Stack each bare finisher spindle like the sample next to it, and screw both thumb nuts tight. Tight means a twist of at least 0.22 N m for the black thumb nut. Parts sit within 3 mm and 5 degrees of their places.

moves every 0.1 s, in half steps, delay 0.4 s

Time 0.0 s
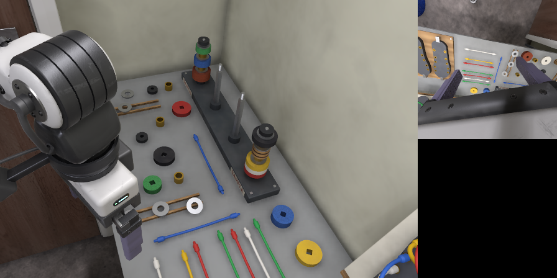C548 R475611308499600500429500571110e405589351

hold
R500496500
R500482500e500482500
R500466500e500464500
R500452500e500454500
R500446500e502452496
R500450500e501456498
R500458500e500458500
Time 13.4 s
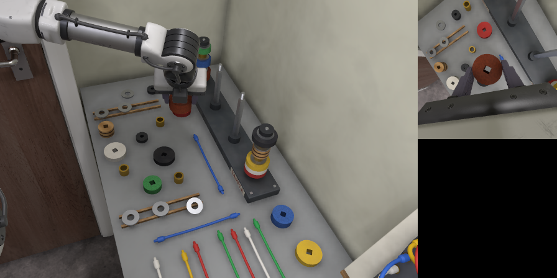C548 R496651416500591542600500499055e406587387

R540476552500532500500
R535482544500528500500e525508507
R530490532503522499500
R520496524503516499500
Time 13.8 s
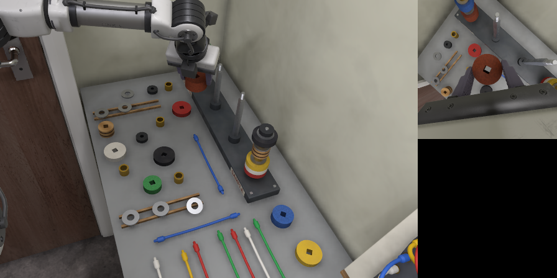C548 R506643428512591540596500471055e410588388

R512500512
R505500504500502500500
hold
hold
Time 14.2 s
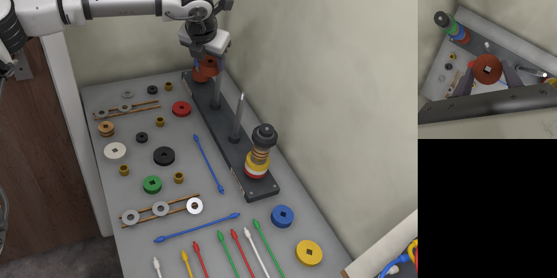C548 R513640438520591537588500452055e415591390

R507500514
R516500529
R522504534
R521504533
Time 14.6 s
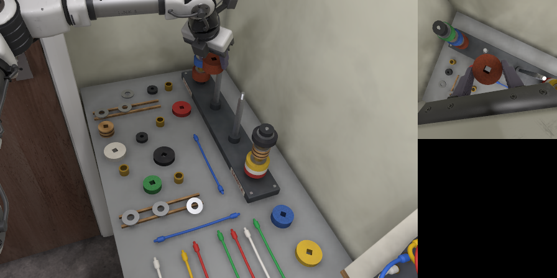C548 R515640440522590537586500449055e416592391

R517502527
R511502520
R506506511e511498500
R501508503
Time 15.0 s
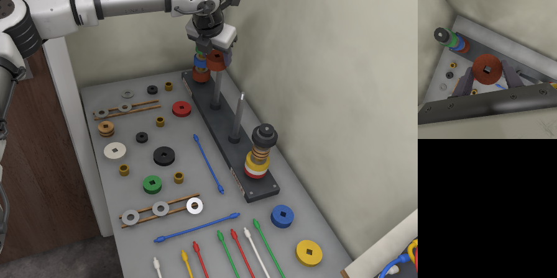C548 R518640444522591536586500449055e421593391

R500512500
R500516500
R500520500
R500522500
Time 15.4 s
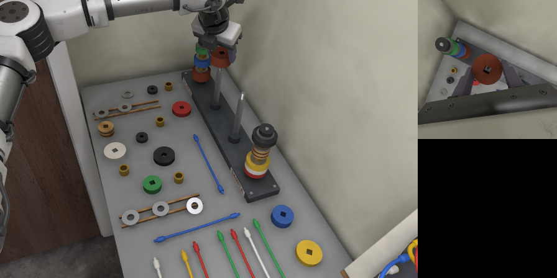C548 R521641449522591537586500449055e425594392

R500520500
R500518500
R500518500
R500522500
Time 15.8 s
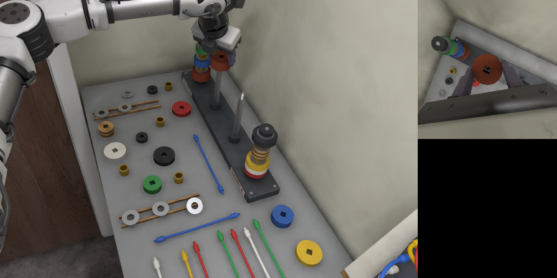C548 R521644449522590537586500449055e425596392

R500538500
R500556500e498520504
R500562500
R500562500
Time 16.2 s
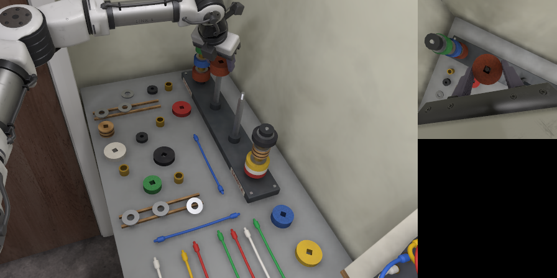C548 R521649449522590537586500449055e425598393

R500562500
R500562500
R500560500e506524502
R500558500
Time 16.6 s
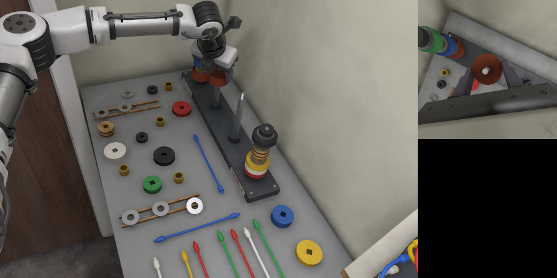C548 R521659449522590537586500449055e424602393

R500538500
R500518500500500500517
hold
hold
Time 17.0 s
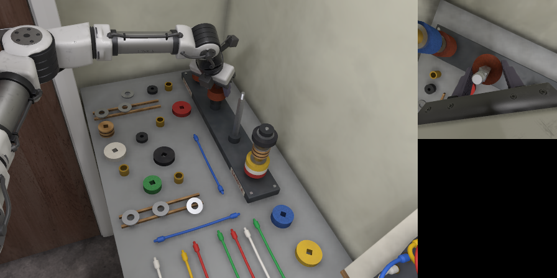C548 R521672449522591537586500449055e425609394

hold
hold
hold
R485492480
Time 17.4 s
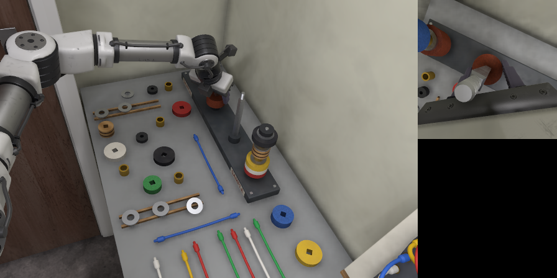C548 R521677449522590537586500449063e425612394

R467486461500498500486
R439484460501496498500
R417488470503494499500e412480486
R404494491503492499500e410480481
R398498508503492499500e410490476
